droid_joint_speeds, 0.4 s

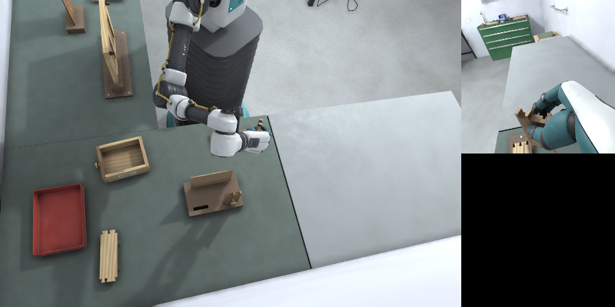R joints 33 47 94 100 -95 8, 467 -291 1088, -35 61 -71, 86 51 0, 8, tips 16 35 124, 24 58 125, 6 58 125, -10 41 60, -21 41 55. Torso joints 383. Base. Camera 672 -819 2078, -19 36 -91, 72 68 11

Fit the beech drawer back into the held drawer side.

[-0.49, 0.23, 0.05, 0.40, -0.08, -0.62, 1.00, 0.000, 0.000, 0.000, 0.000, 0.000, 0.000, 0.000, 0.000, 0.000, 0.000, 0.000, 0.000, 0.000, 0.000, 0.000, 0.000, 0.000, 0.000, 0.000]
